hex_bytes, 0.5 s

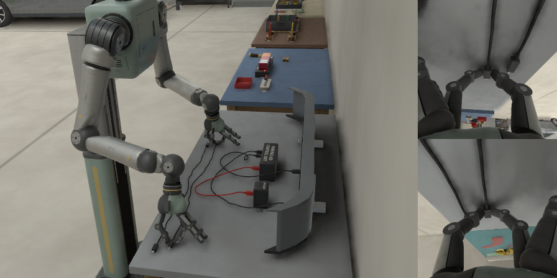R -152 875 1144, -5 93 -35, 98 -2 -21, 8, tips 0 -14 145, 23 102 130, 0 12 146, -23 102 130. L 3 876 1863, 9 94 33, -98 2 21, 11, tips 0 15 145, 23 -102 129, 0 -14 147, -23 -100 132. Base. Camera 896, -2 42 91, 100 4 0

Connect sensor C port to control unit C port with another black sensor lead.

7A9804737800800800FFF8008D474A80078B8588006F46B680078885F7B57FE73380784A7FDFFF8006906EC8008848698009F662280088D877800800800
